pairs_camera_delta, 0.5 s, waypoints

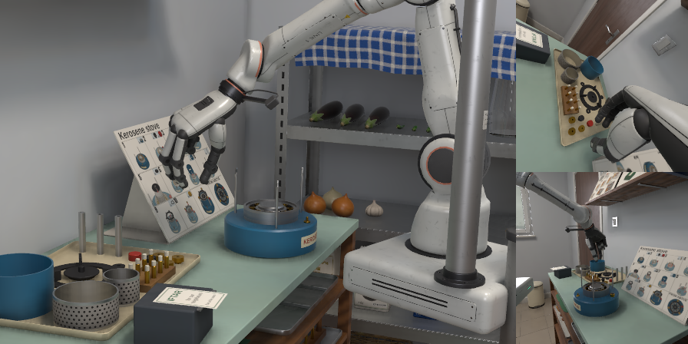R -143 11 1855, -13 91 39, -88 7 -47, 33, tips 21 39 177, 34 94 178, 9 94 178, -14 57 94, -30 56 85. Base. Camera 607, 2 -98 -21

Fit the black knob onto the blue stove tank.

position x=-4 y=+47 z=+9 grip=+1 thumb thumb_x=+0 thumb_y=+0 thumb_z=+0 index index_x=+0 index_y=+0 index_z=+0 middle middle_x=+0 middle_y=+0 middle_z=+0 ring ring_x=+0 ring_y=+0 ring_z=+0 little little_x=+0 little_y=+0 little_z=+0 | base forward=+0 left=+0 turn_left=+0.0
